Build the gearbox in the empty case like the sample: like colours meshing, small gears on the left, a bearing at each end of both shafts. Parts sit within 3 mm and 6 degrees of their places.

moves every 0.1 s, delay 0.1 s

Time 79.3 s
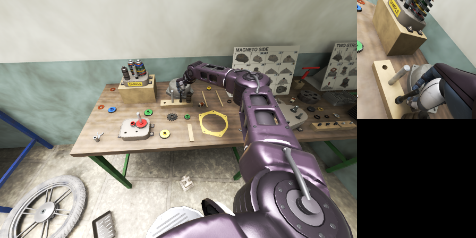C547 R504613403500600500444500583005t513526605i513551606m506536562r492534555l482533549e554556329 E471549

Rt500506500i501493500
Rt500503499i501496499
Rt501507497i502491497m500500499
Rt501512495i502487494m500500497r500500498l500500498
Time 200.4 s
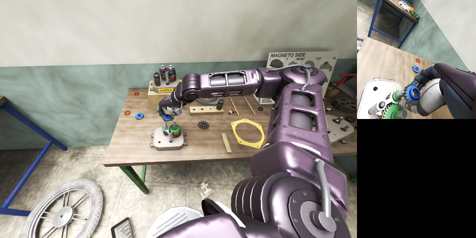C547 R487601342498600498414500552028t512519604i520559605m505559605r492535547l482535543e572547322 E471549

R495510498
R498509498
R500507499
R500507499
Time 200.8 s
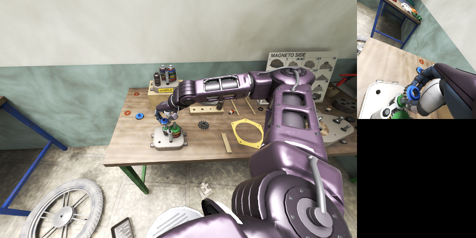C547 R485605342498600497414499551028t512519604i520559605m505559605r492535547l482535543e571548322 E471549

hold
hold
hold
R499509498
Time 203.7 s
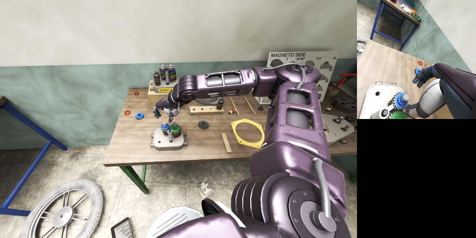C547 R485600341498600497414499551045t512510604i520568605m506568605r492534555l482533549e572545322 E471549

R494499504500501500500t500492500i500508500m500509500
R485496512501504499500
R475501520501508499500
R468513527501510499500
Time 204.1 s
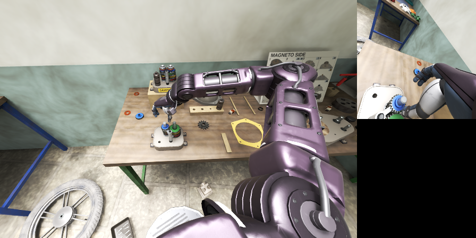C547 R481599345498600498416500554059t512504605i520575606m506575605r492534555l482533550e566545325 E471549

R465523530501511500500i500501500
R464527532501512500500
R464527531501512500500e454512512
R464527531501512499500
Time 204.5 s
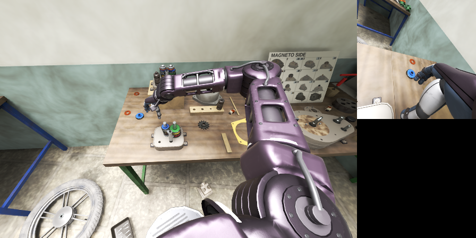C547 R468608357499600498425500566062t512502604i520576606m506576605r492534555l482533550e548549331 E471549

R464527531501512499500
R463527531502512500500
R464526531502512500500
R464526532502512500500
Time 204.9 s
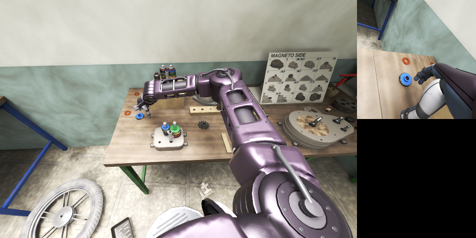C547 R453619370500600499437501578062t512502604i520576606m506577605r492534555l482533550e528557332 E471549

R471521525501510500500
R485511512
R496502503501502500500
hold
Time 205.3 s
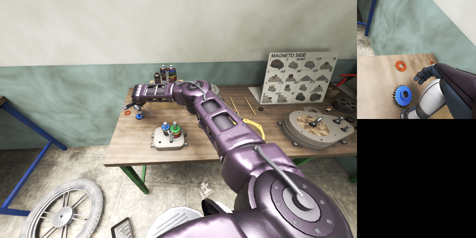C547 R445627378500600499446501584062t512502604i520576606m506577605r492534555l482533550e516563329 E472549

hold
R497511500501504500500
R495522501501507500500
R495525500501505500500
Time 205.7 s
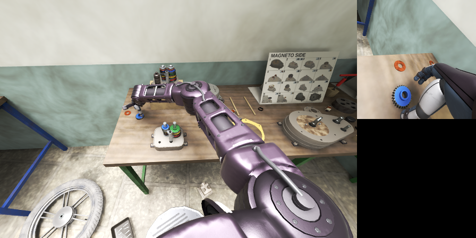C547 R444629379500600500449500586062t512502604i520576606m506577605r492534555l482533550e512566328 E471549

R497521499501502500500e490510494
R500512499
hold
R500500499
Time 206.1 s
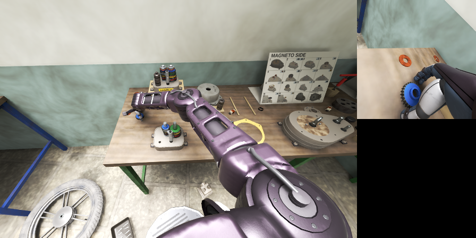C547 R443636379500600501452499588062t512502604i520576606m506576605r492534555l482533550e510568327 E471549

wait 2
Rt500505500i500496500m500495500
hold
Rt500505500i500496500
Rt500505500i500496500m500495500
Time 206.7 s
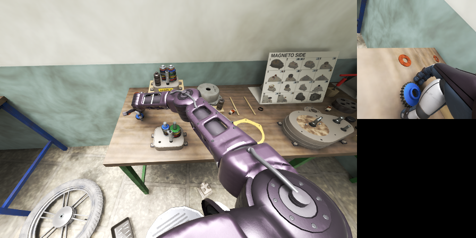C547 R443636379500600501452499588056t512505604i520573606m506573605r492534555l482533550e509568327 E471549

Rt500505500i500496500m500495500
Rt500505500i500496500m500495500
Rt500505500i500495500m500495500
Rt500505500i500495500m500495500
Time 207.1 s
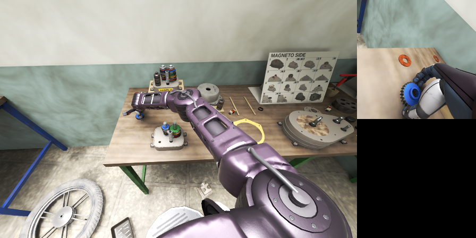C547 R443636379500600501452499588048t512508604i520570605m505567605r492534555l482533550e509568327 E471549

Rt500505500i500495500m500495500
Rt501500500i500495500m500500501
Ri500495500m500501500
Ri500494500
Rt500506500i500498500m500497500
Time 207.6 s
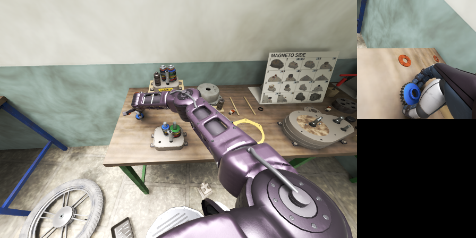C547 R443636379500600501452499588044t513509604i520564606m505565605r492534555l482533550e509568327 E471549

Rt501517498i499493498m500492498r500500498l501500498
Rt501527495i498488498m499487497
Rt502528494i498486497m499487496r500500497
R501489498t502529493i499486497m499487496l501500498
R504468497i499485497m500487496r500500498
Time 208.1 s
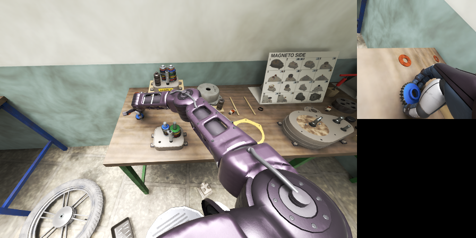C547 R443636379500600501452500588039t512512604i520563605m505563605r492534553l483533548e510567327 E471549

R514455491r500500498l500500498
R529459481r500500498l500500498
R542468474500501500500e554473511
R547474471r500500498l500500498e556477506
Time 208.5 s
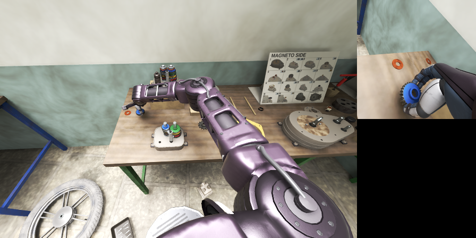C547 R451621374500600501452499588039t512512604i520563606m505563605r492533551l483533546e527556332 E471549

R547477471e555480501
R546478471
R546477471r499501498l500501499
R547478470499501499500
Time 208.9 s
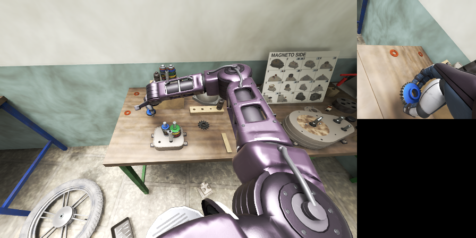C547 R470612363500600501452499588039t512512604i520563606m505563605r492533549l482533544e549550331 E471549

R547478470
R547478471
R547477471499500500500
R546477471e549492472
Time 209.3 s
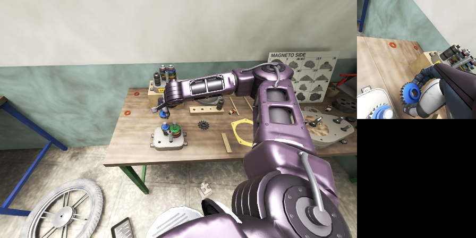C547 R489603352500600501453499588039t512512604i520563606m505563605r491534548l482534544e570547323 E471549

R537482476r500501499l500501499e538495475
R518491486
R504498496
hold
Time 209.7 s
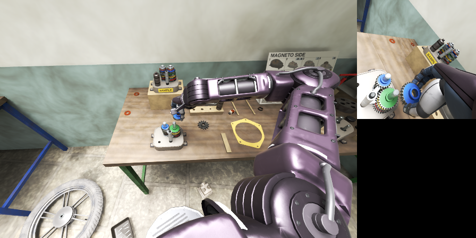C547 R501598344499600501453499588039t512512604i520563606m505563605r491535547l482535543e579546317 E471549

hold
hold
hold
R500499499
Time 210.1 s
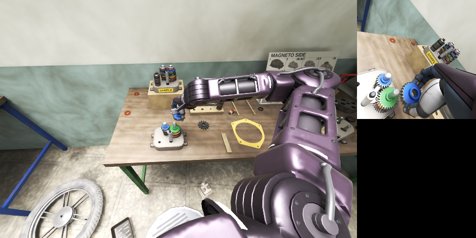C547 R501598344500600500453500588039t512512604i520563606m505563605r491535547l482535543e579546317 E471549

hold
R500499499
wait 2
R491505496500501500500
R484511493
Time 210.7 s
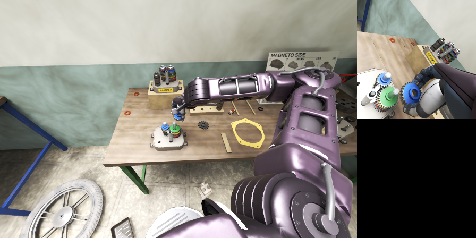C547 R500598344500600500454499589039t512512604i520563606m505563605r491535547l482535543e578546318 E471549

R484514493499500500500
R490513496
R496510498500500501500
R499508498
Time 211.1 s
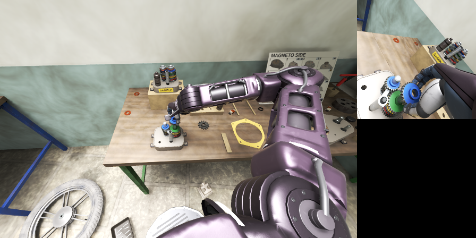C547 R496604342499600500454500589039t512512604i520563606m505563605r491535547l482535543e574547321 E471549

R500507499
R500506499
R499504499
hold
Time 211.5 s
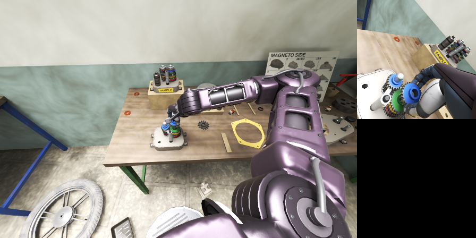C547 R496607342499600500454500589039t512512604i520563606m505563605r491535547l482535543e574549321 E471549

hold
hold
R500508499
R500517499
R500518499
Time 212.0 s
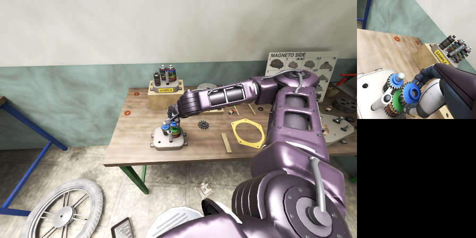C547 R496609342499600500454500589039t512512604i520563606m505563605r491535547l482535543e574550321 E471549

R500513499
R499507499
R499502499
hold
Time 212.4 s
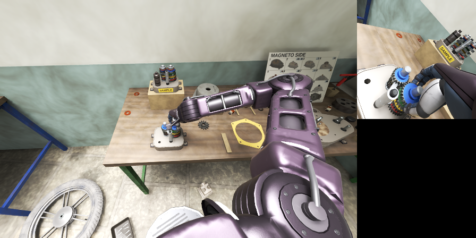C547 R496614342499600500454500589039t512512604i520563606m505563605r491535547l482535543e573552321 E471549

hold
Rt501515498i499492499m500493499
Rt500499500i500499500m500499500
Rt500498500i500502500m500502500
Rt500496500i500504500m500504500
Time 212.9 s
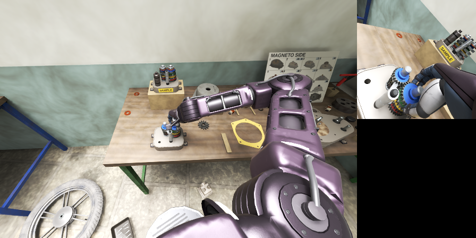C547 R496614342499600500454500589042t512509605i521564606m505564606r491535547l482535543e573552321 E471549

Rt500493500i500510500m500510500r500500501l500500501
Rr500499505l501498502
Rt500497500i499505500m500506500r500499504l500498504
Rt500501500l500499503
